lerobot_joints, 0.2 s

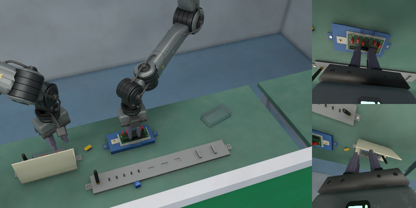R joints 55 56 -100 117 -61 -34 -64, 280 -254 160, 0 0 -100, 47 -88 0, 31. L joints -6 10 -52 91 -9 -80 61, 232 1 53, 0 0 -100, 0 100 0, 22. Torso joints 653. Base. Camera 999 -158 969, -68 22 -70, 31 95 -1
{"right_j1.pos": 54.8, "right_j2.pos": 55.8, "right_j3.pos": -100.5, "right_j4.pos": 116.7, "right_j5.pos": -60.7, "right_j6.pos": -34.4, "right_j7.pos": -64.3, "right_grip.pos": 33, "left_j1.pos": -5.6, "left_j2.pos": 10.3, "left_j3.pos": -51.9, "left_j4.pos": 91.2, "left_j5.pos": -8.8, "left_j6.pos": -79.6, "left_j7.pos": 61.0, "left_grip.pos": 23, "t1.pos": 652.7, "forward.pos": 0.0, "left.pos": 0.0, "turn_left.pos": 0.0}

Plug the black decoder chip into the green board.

{"right_j1.pos": 54.8, "right_j2.pos": 55.8, "right_j3.pos": -100.5, "right_j4.pos": 116.7, "right_j5.pos": -60.7, "right_j6.pos": -34.4, "right_j7.pos": -64.2, "right_grip.pos": 33, "left_j1.pos": -5.8, "left_j2.pos": 9.9, "left_j3.pos": -51.1, "left_j4.pos": 90.1, "left_j5.pos": -8.9, "left_j6.pos": -78.4, "left_j7.pos": 60.8, "left_grip.pos": 13, "t1.pos": 652.7, "forward.pos": 0.0, "left.pos": 0.1, "turn_left.pos": 0.0}
